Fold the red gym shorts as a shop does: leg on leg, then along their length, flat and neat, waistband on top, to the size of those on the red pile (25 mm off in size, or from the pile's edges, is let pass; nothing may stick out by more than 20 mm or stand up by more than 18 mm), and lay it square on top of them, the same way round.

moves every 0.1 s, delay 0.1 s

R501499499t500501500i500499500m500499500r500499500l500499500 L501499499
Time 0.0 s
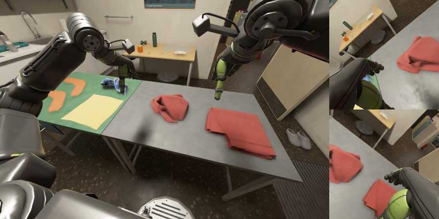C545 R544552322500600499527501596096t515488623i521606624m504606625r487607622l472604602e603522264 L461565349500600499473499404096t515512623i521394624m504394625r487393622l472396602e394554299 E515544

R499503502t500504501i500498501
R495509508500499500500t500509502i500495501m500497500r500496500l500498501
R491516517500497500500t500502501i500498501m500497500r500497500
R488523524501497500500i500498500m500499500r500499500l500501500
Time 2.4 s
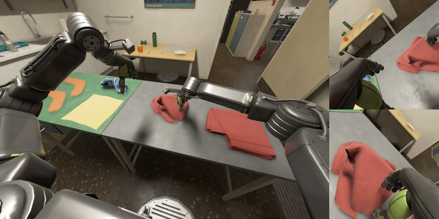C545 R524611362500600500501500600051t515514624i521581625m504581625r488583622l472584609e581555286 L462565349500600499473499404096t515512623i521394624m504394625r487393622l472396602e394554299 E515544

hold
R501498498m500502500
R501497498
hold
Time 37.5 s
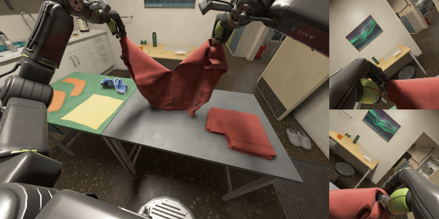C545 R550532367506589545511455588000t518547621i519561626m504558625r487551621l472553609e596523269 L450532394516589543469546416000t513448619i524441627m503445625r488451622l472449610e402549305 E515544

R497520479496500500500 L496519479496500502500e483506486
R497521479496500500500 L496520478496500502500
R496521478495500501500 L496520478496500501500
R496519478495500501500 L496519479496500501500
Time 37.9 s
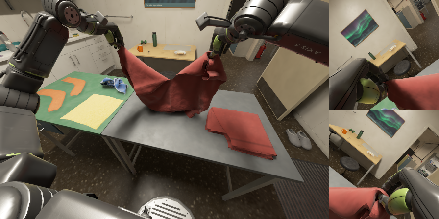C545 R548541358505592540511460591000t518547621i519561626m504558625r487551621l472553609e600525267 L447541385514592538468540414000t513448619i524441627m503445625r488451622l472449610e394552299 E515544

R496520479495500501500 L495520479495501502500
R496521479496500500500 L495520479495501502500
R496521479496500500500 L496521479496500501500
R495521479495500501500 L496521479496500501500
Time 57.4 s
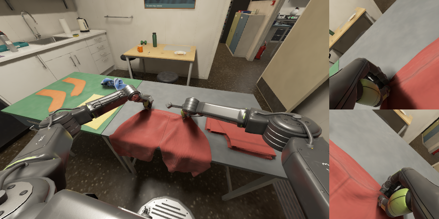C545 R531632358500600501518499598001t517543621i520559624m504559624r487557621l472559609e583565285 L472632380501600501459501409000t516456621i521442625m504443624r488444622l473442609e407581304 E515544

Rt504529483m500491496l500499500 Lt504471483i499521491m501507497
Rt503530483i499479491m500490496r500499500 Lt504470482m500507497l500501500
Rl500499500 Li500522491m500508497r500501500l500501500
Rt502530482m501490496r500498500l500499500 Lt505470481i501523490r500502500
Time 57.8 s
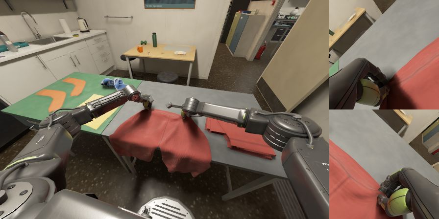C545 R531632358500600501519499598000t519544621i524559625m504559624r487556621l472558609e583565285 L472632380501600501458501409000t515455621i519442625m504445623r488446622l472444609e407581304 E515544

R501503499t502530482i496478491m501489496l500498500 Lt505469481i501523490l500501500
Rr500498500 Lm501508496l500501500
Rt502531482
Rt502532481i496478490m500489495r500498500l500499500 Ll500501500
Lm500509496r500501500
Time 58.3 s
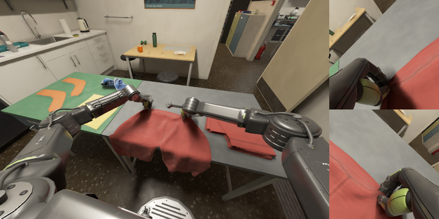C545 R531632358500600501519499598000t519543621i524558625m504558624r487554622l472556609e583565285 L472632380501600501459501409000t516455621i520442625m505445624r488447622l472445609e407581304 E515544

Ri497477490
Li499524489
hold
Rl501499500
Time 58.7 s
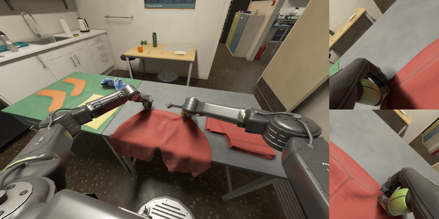C545 R531632358500600501518499598000t517544621i521559625m503557624r487553622l472555609e583565285 L472632380501600501459501409000t516455621i521442625m504446623r488448622l472446609e407581304 E515544

Rm501489495
R500500499 L500500498t504468480
R501493499 L500493498
R501483499t503533480r500499500 L499483499l500501500
R501473500i497476489 L499472499
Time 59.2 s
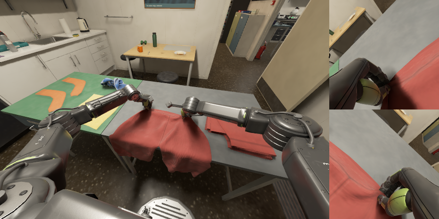C545 R531631358500600500519500598000t518544622i522559626m504556624r487553622l473554609e583564284 L472631380500600500459500409000t517454621i522442625m504447623r488448622l472446609e407581304 E515544

R501466500 L499466499
R501465500t503531481r500499500l500499500 L499464499
R501467502502500500500 L499466500502500500500
R500468502504500500500i496474489 L498467500504500499500
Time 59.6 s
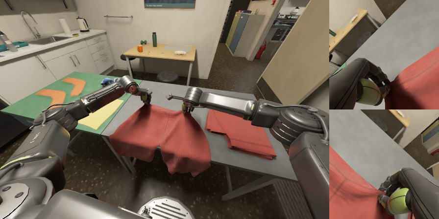C545 R531618358500600500519500598000t518546621i523560626m504553623r487552622l473554609e585557284 L472618380500600500459500409000t517454621i522442625m504447623r488448622l472447609e405576305 E515544

R499467502505499499500i496474488m501492497r500499500 L497467500505499498500r500501500
R498466501505499499500t503531481 L497467500504499498500
R498466502504500500500i497473488l500499500 L497466501504500498500
R498468502503500500500r500499500 L497467502504500499500e497486501
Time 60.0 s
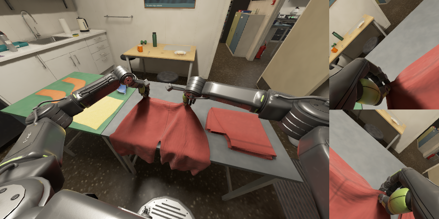C545 R530604360501600507518493598000t518547621i522560626m504553623r487551622l473553609e585550284 L470604380503600506460507409000t517454621i522442625m504447623r488449622l472447609e403572304 E515544

R498468503503500499500m501491496 L498467502503499499500
R498467503504500499500t503532480 L498467501503499499500
R498467502504500499500 L497467501503500499500t504469481
R498467502503499499500r500499500 L497467501503500499500
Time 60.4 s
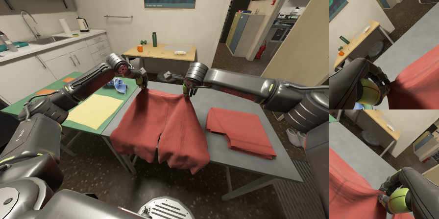C545 R529590362502599512518488598000t518547621i523560627m505553624r487551622l473552609e584543283 L469590382505599512461512409000t517454621i522442625m504447623r488449622l472447609e402567305 E515544

R497467503503499500500 L497467502503499499500
R497468503504500500500i497472487 L497467502503499499500i498525489m501508496
R498468503504500499500 L497467502503500499500t504469481
R499467503503500499500 L498467502504500499500
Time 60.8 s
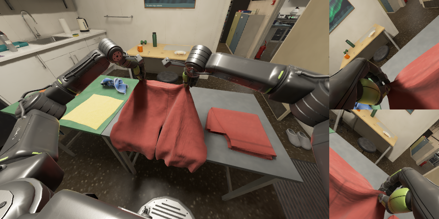C545 R528576364502598517517483597000t518547622i522560627m505553624r487550622l473552609e582537283 L467576383506599516462517409000t517454621i521441626m504447623r488449622l472447609e403562306 E515544

R499467503503500500500 L498467501504499498500t504468480
R498467503504500500500 L498466501503499498500i499526488
R498467503505500499500 L497467502504500499500l500501500
R499467503505500499500 L498467503505500499500
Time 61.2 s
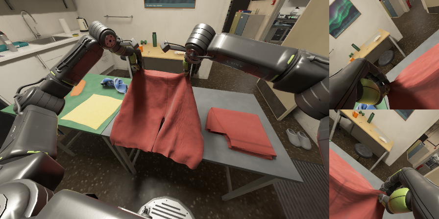C545 R527562366503597522517478596000t518547621i521560627m505553624r487550622l473552609e579530282 L466562385509597521463523410000t517454621i521441626m504447624r488449622l472447609e404558307 E515544

R499467504505500499500 L498467502505499498500m500509496
R499468504506499499500 L498467502505499498500e504487502
R499468504507500499500 L498468503506499498500e504487502
R500468504507500499500 L499468503506499498500r500501500e505490502
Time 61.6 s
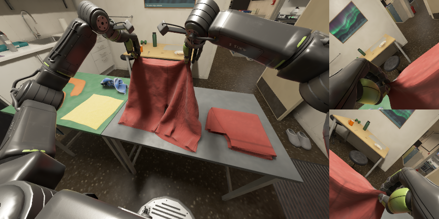C545 R526548369505595530516470594000t518547621i521560627m505553624r487550622l473552609e576524280 L465547387511595528464530412000t518453621i522442626m504448624r488449622l472448609e406552308 E515544

R500468504506500499500 L499468503506500498500e505489502
R500468505506500499500 L499468504507500498500
R500468506507500499500 L499468505507499498500
R500469506507500500500 L499468505506499497500
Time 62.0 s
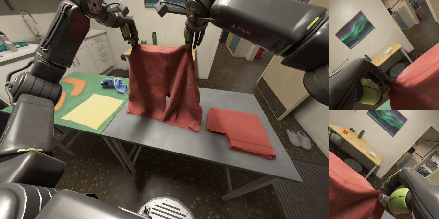C545 R526534372507592539515461591000t518547621i521560627m505553624r487550622l473552609e572520279 L464534390514592537466539415000t518453621i523442626m503448623r488450622l472448609e408547309 E515544

R500469506507500499500 L499468505506499497500
R500468506507500499500 L500468505507499498500
R500468506507500499500 L500468506507499498500
R501469507508500499500 L500469506507499498500
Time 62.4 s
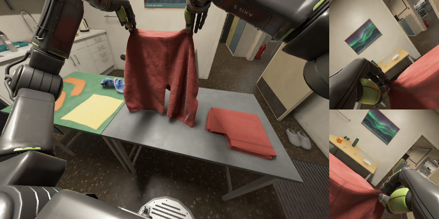C545 R525520376508588548514452586000t518547621i521560627m505553624r487550622l473552609e568516278 L464520393517587545469548418000t518453621i523441626m503448623r488450622l472448609e412542310 E515544

R501474506507500499500 L500473505506499498500
R502481503 L501481503505500498500
R501489501503500500500 L501489501503500499500
hold
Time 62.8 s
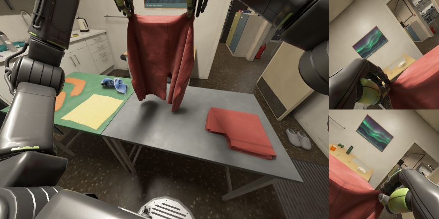C545 R525509380509583555513444582000t518547621i521560627m505553624r487550622l473552609e562513277 L464509396519583553471556423000t518453621i523441626m503448623r488450622l472448609e415538311 E515544

hold
hold
hold
hold
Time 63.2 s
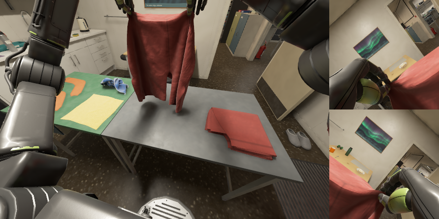C545 R525508380509582556513443581000t518547621i521560627m505553624r487550622l473552609e562513277 L464508397519582553471557423000t518453621i523441626m503448623r488450622l472448609e416538311 E515544

R502498497 L500498497
hold
hold
hold
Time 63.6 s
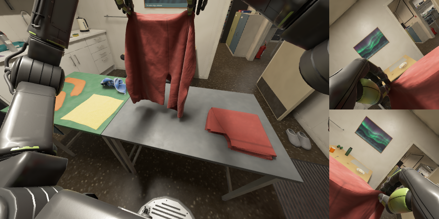C545 R525508380509582556513443581000t518547621i521560627m505553624r487550622l473552609e563513277 L464508397519582553471557423000t518453621i523441626m503448623r488450622l472448609e416538311 E515544

hold
hold
hold
hold
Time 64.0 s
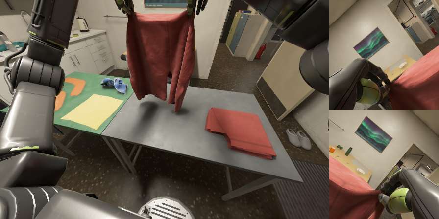C545 R525508380509582556514443581000t518547621i521560627m505553624r487550622l473552609e563513277 L464508397519582553471557423000t518453621i523441626m503448623r488450622l472448609e416538311 E515544

hold
hold
hold
hold
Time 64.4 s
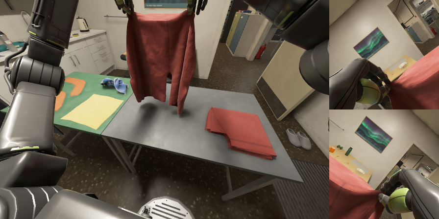C545 R525508380509582556514443581000t518547621i521560627m505553624r487550622l473552609e563513277 L464508397519582553471557423000t518453621i523441626m503448623r488450622l472448609e416538311 E515544

hold
hold
hold
hold
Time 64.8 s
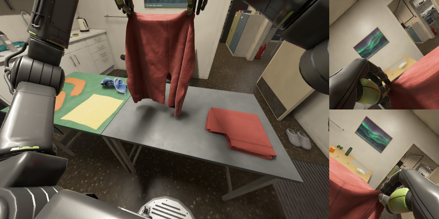C545 R525508380509582556514443581000t518547621i521560627m505553624r487550622l473552609e563513277 L464508397519582553471557423000t518453621i523441626m503448623r488450622l472448609e416538311 E515544

hold
hold
hold
hold
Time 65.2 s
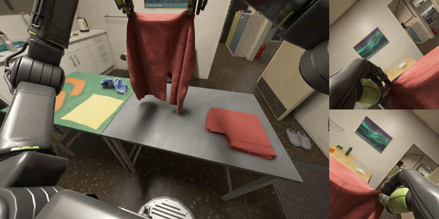C545 R525508380509582556514443581000t518547621i521560627m505553624r487550622l473552609e563513277 L464508397519582553471557423000t518453621i523441626m503448623r488450622l472448609e416538311 E515544

L501498498
hold
hold
hold
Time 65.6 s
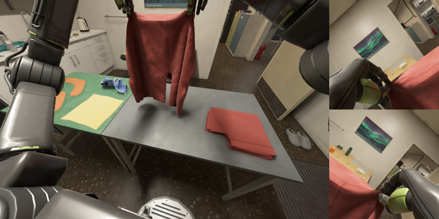C545 R525508380509582556513443581000t518547621i521560627m505553624r487550622l473552609e563513277 L464508397519582553471557423000t518453621i523441626m503448623r488450622l472448609e416538311 E515544

hold
hold
hold
hold
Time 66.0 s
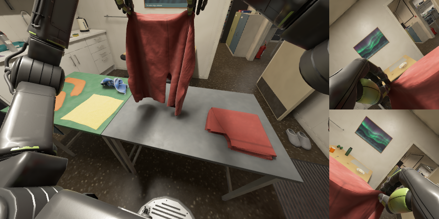C545 R525508380509582556514443581000t518547621i521560627m505553624r487550622l473552609e563513277 L464508397519582553471557423000t518453621i523441626m503448623r488450622l472448609e416538311 E515544

hold
hold
hold
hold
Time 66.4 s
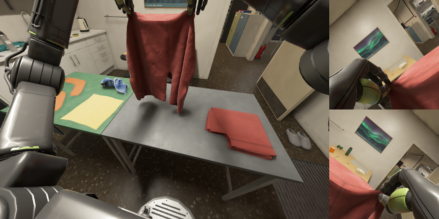C545 R525508380509582556514443581000t518547621i521560627m505553624r487550622l473552609e563513277 L464508397519582553471557423000t518453621i523441626m503448623r488450622l472448609e416538311 E515544

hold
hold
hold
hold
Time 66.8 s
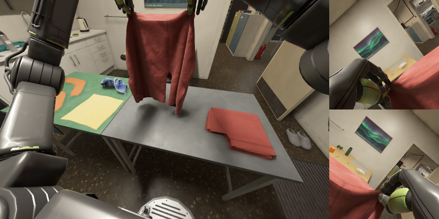C545 R525508380509582556514443581000t518547621i521560627m505553624r487550622l473552609e563513277 L464508397519582553471557423000t518453621i523441626m503448623r488450622l472448609e416538311 E515544

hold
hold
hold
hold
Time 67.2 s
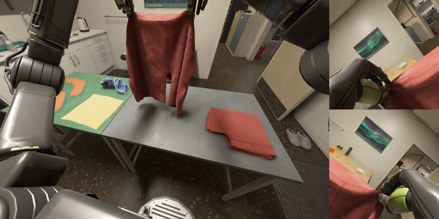C545 R525508380509582556514443581000t518547621i521560627m505553624r487550622l473552609e563513277 L464508397519582553471557423000t518453621i523441626m503448623r488450622l472448609e416538311 E515544

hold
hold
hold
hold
